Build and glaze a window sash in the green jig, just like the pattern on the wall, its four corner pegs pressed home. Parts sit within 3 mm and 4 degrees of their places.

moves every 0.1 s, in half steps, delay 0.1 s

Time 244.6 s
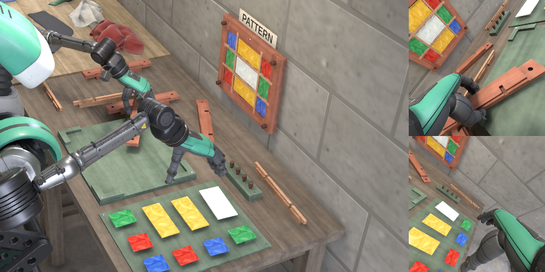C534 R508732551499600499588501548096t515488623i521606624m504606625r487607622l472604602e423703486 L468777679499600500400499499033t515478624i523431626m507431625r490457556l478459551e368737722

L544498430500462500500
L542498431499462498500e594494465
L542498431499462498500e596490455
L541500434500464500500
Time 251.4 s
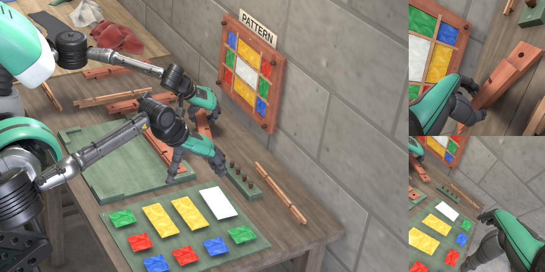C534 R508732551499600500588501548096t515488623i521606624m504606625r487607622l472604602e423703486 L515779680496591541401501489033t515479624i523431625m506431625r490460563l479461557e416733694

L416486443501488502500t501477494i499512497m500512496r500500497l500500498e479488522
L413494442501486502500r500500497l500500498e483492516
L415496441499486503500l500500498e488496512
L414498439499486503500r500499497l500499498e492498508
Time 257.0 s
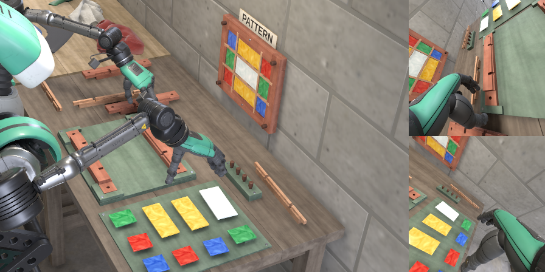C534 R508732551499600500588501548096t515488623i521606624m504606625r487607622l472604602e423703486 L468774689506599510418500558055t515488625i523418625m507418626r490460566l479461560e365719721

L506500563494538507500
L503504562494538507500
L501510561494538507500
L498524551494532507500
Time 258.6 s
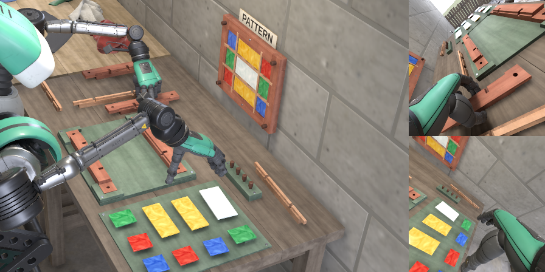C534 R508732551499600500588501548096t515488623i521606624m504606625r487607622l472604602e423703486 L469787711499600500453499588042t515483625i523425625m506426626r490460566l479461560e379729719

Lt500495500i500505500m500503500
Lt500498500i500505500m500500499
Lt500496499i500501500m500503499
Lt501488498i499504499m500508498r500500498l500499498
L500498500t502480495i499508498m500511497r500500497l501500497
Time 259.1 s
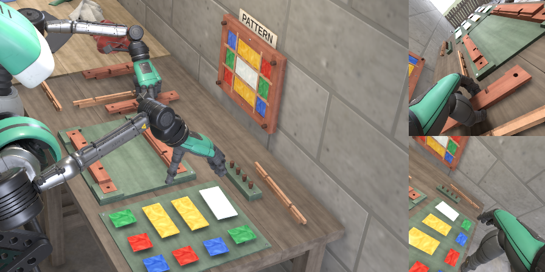C534 R508732551499600500588501548096t515488623i521606624m504606625r487607622l472604602e423703486 L469787711499600500453499588035t515480625i524430626m506430626r490460566l479461560e379729719

L499484498t502477494i499510497m500512496l501500497
L497466493t502477494i499511497m500513496r500500497l501499497
L488448479r500500497l501500497
L476440460t501478494r500500497l500500498e466474506
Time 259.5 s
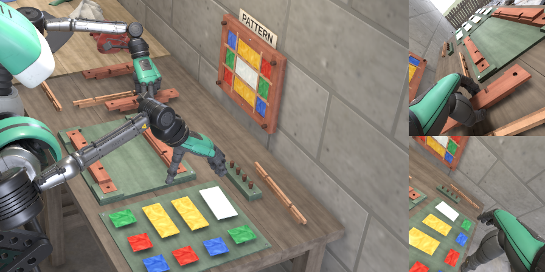C534 R508732551499600500588501548096t515488623i521606624m504606625r487607622l472604602e423703486 L468783710499600500453499588033t515478624i523431625m507431626r490460562l479460556e379729719

L465448441r500500497l500500498e453474508
L456462425e447484508
L451480419r500499497l500499498e450488507
L449492415
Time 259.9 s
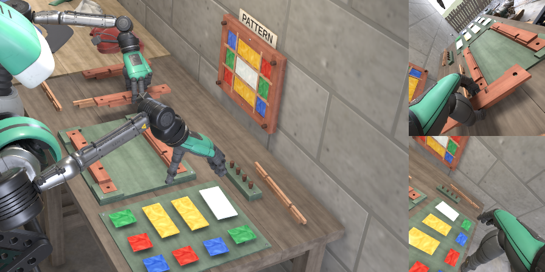C534 R508732551499600500588501548096t515488623i521606624m504606625r487607622l472604602e423703486 L460773697500600501453499588033t515478624i524431625m507431626r490460559l479460553e370724721

L449496415
L449498415r499499499l500499499
L451504419
L456512425
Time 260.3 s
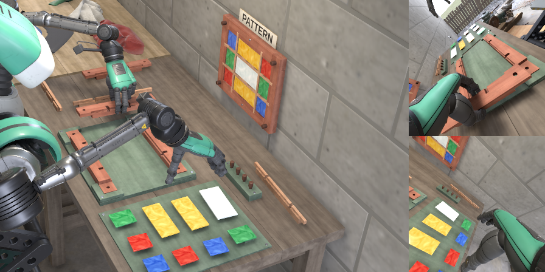C534 R508732551499600500588501548096t515488623i521606624m504606625r487607622l472604602e423703486 L449773679499600501453499588033t515478624i524431625m507431626r490459557l478459552e361724722

L472526451r500499499l500499499
L487536480e492504501
L497528497
hold
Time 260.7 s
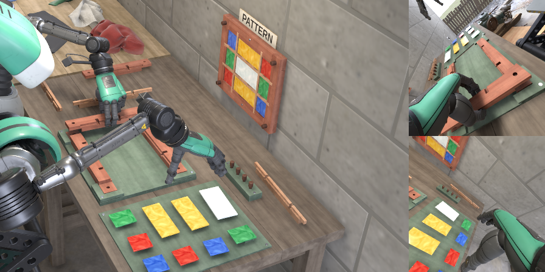C534 R508732551499600500588501548096t515488623i521606624m504606625r487607622l472604602e423703486 L444779671499600500453499588033t515478624i524431625m507431626r490458556l478458551e357725722

hold
hold
L499500498500500496500
L499504498501498493500
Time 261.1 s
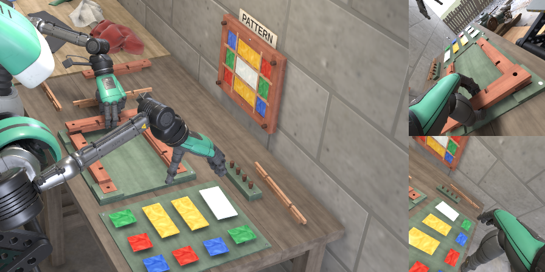C534 R508732551499600500588501548096t515488623i521606624m504606625r487607622l472604602e423703486 L444780671499600500453500588033t515478624i524431625m507431626r490458556l478458551e357725722

L500510500
L500516500
L500518500
L500518500
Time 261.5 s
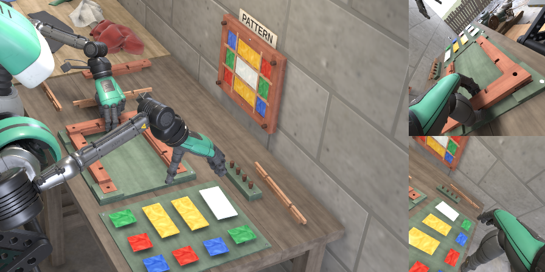C534 R508732551499600500588501548096t515488623i521606624m504606625r487607622l472604602e423703486 L444782671502600501452500588033t515478624i524431625m507431626r490458556l478458551e356726722

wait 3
L499502498t501483496i499508498m499510496r500499500
Lt500494499i500503500m500503499
Lt500501500i500499500m500499500r500501500
L498498501t500501500i500498500m500498500r500501500
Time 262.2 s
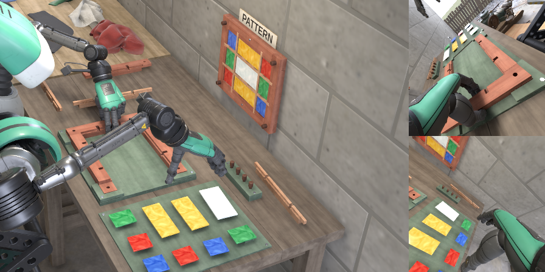C534 R508732551499600500588501548096t515488623i521606624m504606625r487607622l472604602e423703486 L444784671502600501452501588034t515479624i524430625m507431626r490457556l478458551e356727722

L498476501t500501500i500498500m500498500
L499452503t500502500i500498500m500498500
L500442511500490500500t500505500i500495500m500494500r500500501l500501501
L499448522498478501500t500509500i500490500m500489500r500502503
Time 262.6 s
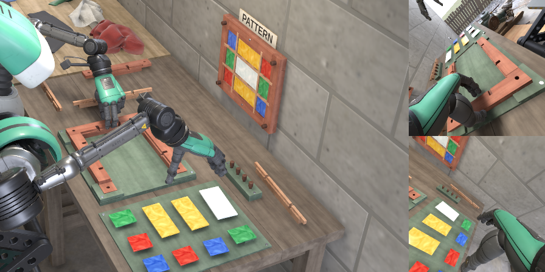C534 R508732551499600500588501548096t515488623i521606624m504606625r487607622l472604602e423703486 L444778671502600501451501587039t515481624i524428625m507428626r490458556l478458551e356726722

L499468533499468503500t500506500r500501506l501502505
L500488539499464503500m500495499r500501504l501501503
L500498539499462503500r500500503l501501506e471500498
L500500539499462503500r500500502e468500497
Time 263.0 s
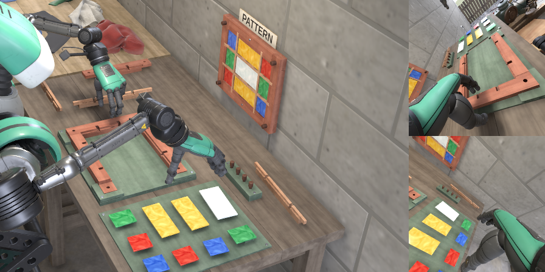C534 R508732551499600500588501548096t515488623i521606624m504606625r487607622l472604602e423703486 L444773678501600500432500574055t515488624i524419625m507418625r490460561l479460555e350725722

L498498540498462501500r500500502l500501504e470504496
L498500540498462501500r500500502
L497500538496462502500r500500502
L500500539496462502500r500500502
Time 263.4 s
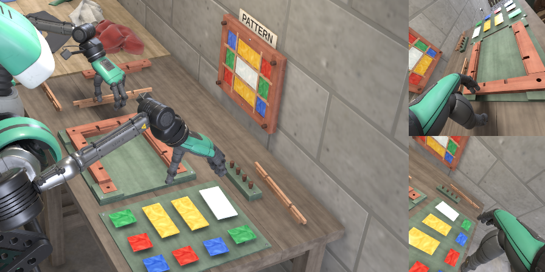C534 R508732551499600500588501548096t515488623i521606624m504606625r487607622l472604602e423703486 L444773687500600498414500552055t515488624i524418625m507418625r490460564l478461559e344726721

L500498539498462501500r500500502
L498498540498462501500
L498498540498462501500
L498500540498462501500
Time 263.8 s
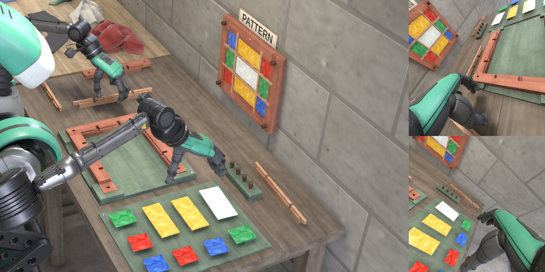C534 R508732551499600500588501548096t515488623i521606624m504606625r487607622l472604602e423703486 L444772695499600496403501526055t515488624i524418625m507418625r490460566l478461559e339728720

L498500540498462501500
L498500540498462501500
L498500540498462501500
L497500538498462501500
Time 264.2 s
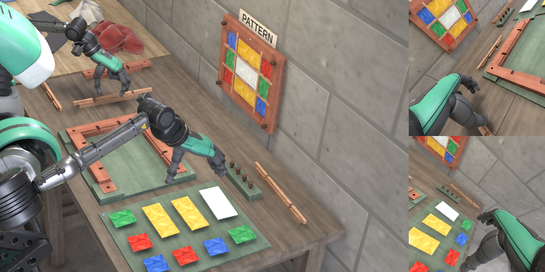C534 R508732551499600500588501548096t515488623i521606624m504606625r487607622l472604602e423703486 L444773704500600494400500498055t515488624i524418625m507418625r490460566l478461559e336730719

L497500538497462499500
L498500540497462499500
L498500540498462501500
L498498540500462500500
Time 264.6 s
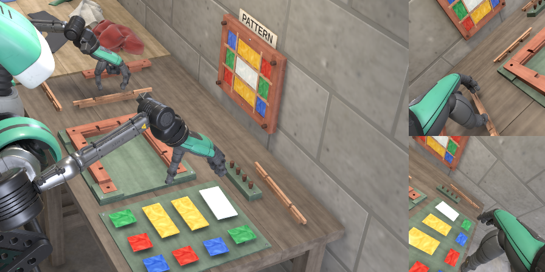C534 R508732551499600500588501548096t515488623i521606624m504606625r487607622l472604602e423703486 L444773712502600492405500470055t515488624i524418625m507418625r490460566l478461559e334730719

L500498539499462498500
L497500538497462499500
L497500538497462499500
L497500538499462498500
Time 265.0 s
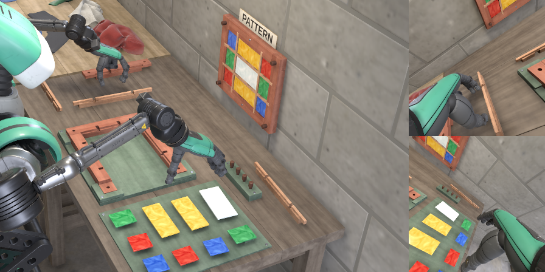C534 R508732551499600500588501548096t515488623i521606624m504606625r487607622l472604602e423703486 L443773720505599491417499445055t515488624i524418625m507418625r490460566l478461559e335730719

L498500540499462498500
L498498540499462498500
L499498538499462498500e513490505
L497500538499462498500e515488504
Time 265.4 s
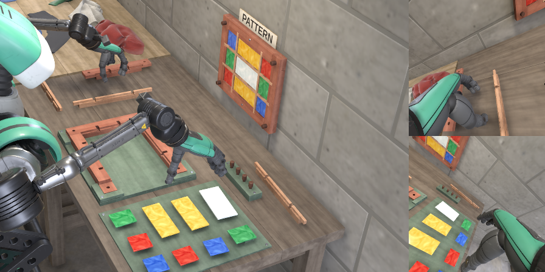C534 R508732551499600500588501548096t515488623i521606624m504606625r487607622l472604602e423703486 L443773729509599492435500424055t515488624i524418625m507418625r490460566l478461559e336730719

L497498538498462496500e516488506
L497500538498462496500
L498500540499462498500
L499500538499462498500
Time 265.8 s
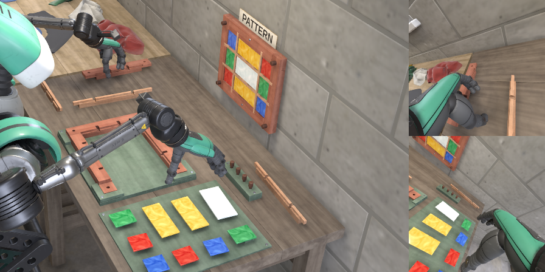C534 R508732551499600500588501548096t515488623i521606624m504606625r487607622l472604602e423703486 L443773737514599494459500409055t515488624i524418625m507418625r490460566l478461559e339728720

L497498538499462498500
L497498538501462497500
L497500538501462497500
L499500538501462497500
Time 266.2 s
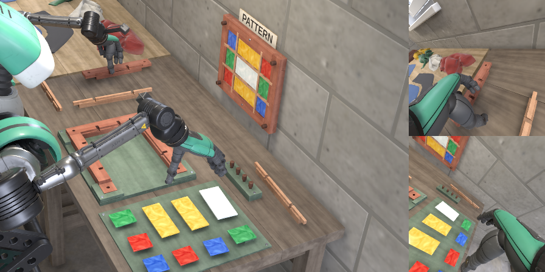C534 R508732551499600500588501548096t515488623i521606624m504606625r487607622l472604602e423703486 L443773746517599498486500401055t515488624i524418625m507418625r490460566l478461559e344726721

L499500538499462498500
L499500538499462498500e532486503
L499500538501462497500e531486502
L497498538503462497500e533488501
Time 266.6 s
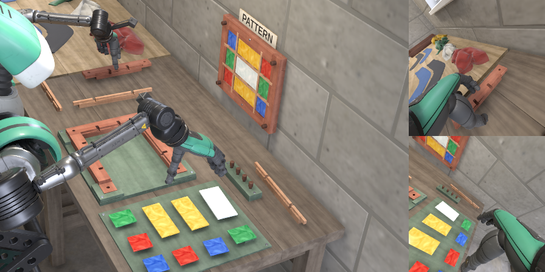C534 R508732551499600500588501548096t515488623i521606624m504606625r487607622l472604602e423703486 L443773754518598502514499401055t515488624i524418625m507418625r490460566l478461559e350725722

L497504538501462497500
L498512536501462497500
L498532531501468497500
L500542524502476499500
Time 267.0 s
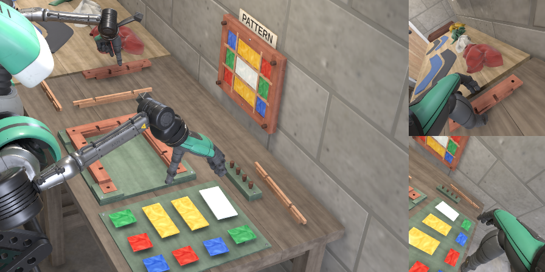C534 R508732551499600500588501548096t515488623i521606624m504606625r487607622l472604602e423703486 L442775762519598508541499409055t515488624i524418625m507418625r490460566l478461559e358723722

L499530513502486499500
hold
hold
hold
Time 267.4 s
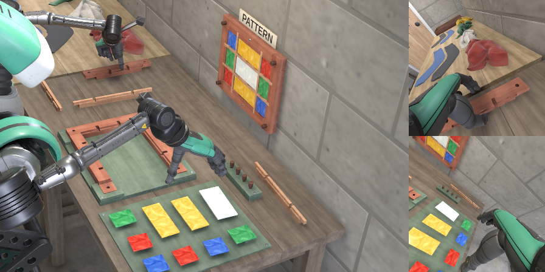C534 R508732551499600500588501548096t515488623i521606624m504606625r487607622l472604602e423703486 L442780765519598511549500413055t515488624i524418625m507418625r490460566l478461559e361724722

hold
hold
L499530503t500495500i500505500m499505500
L499554503
L498544501t500495500i500505500m500505500
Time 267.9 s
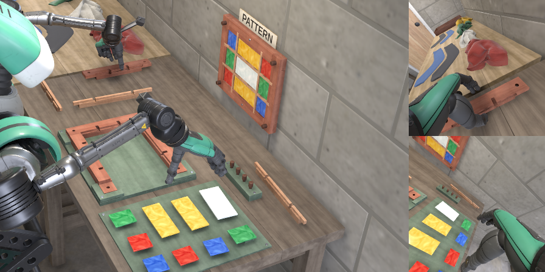C534 R508732551499600500588501548096t515488623i521606624m504606625r487607622l472604602e423703486 L442782765519598511549500413054t515488624i524419625m507419625r490460566l478461559e362725722

Lt500496500i500505500m500505500
Lt500496500i500505500m500504500
Lt500496500i500505500m500504500
Lt500496500i500505500m500504500
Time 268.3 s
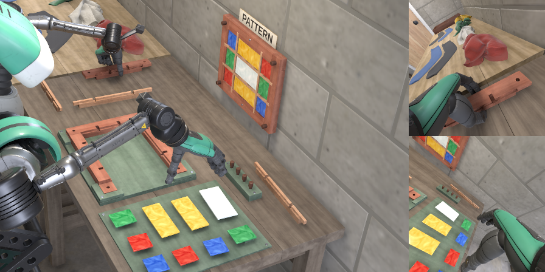C534 R508732551499600500588501548096t515488623i521606624m504606625r487607622l472604602e423703486 L442787765519598511549500413041t515482624i524426625m506425625r490460566l478461559e362727722

Lt500496500i500505500m500504500
Lt500501500i500499500m500504500
Lt500501500i500499500m500504501
Lt500496499i500503499m500501500
L500498500t501486498i499508499m500504499r500499498l501500498
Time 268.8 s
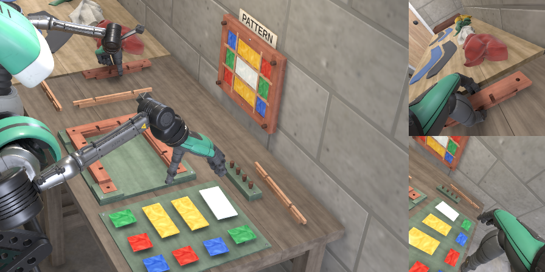C534 R508732551499600500588501548096t515488623i521606624m504606625r487607622l472604602e423703486 L442787765519598511549500413037t515481625i524428626m506429626r490460566l478461559e362727722

L501484497498502501500t502479495i499511498m500508497r500500497
L503462492500506500500t502477494i499511497m499510496l501500497e493482499
L508444473500516500500i499513497m499511496r500500497
L510440454500528500500r500500497l501500497
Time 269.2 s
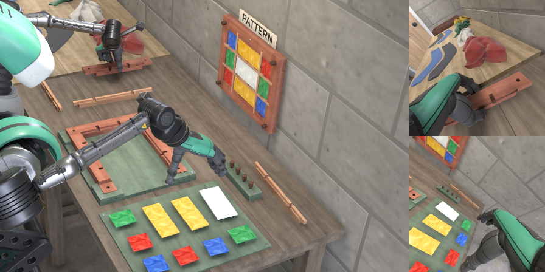C534 R508732551499600499588501548096t515488623i521606624m504606625r487607622l472604602e423703486 L443782764519598510546500411033t515478624i524430625m506430625r490460563l479461557e361725722

L512452442500534500500r500500497
L514466437500538500500r500500497l500500498
L514480437500538500500r500500497l500500498
L514490437500538500500
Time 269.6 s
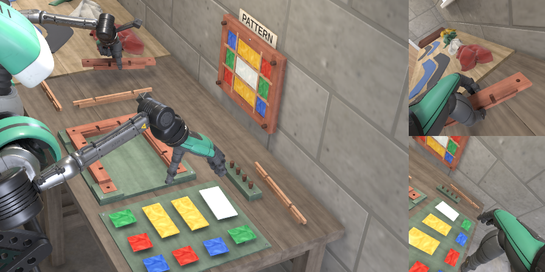C534 R508732551499600500588501548096t515488623i521606624m504606625r487607622l472604602e423703486 L445773751521598505521500402033t515478624i524431626m506430625r491460560l479461554e355723722

L515496434500538500500
L515498434498540501500m500510497r499499498l500499499
L516498436497540499500
L514498437499538498500
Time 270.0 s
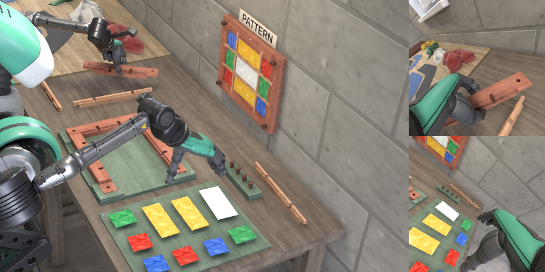C534 R508732551499600500588501548096t515488623i521606624m504606625r487607622l472604602e423703486 L448773737521598499493500400033t515478624i524431626m506430625r490460557l479460552e351724722

L515498434500538500500r500498499l500499499e489496500
L515498434500538500500e493494499
L516498436498538501500
L516498436498538501500
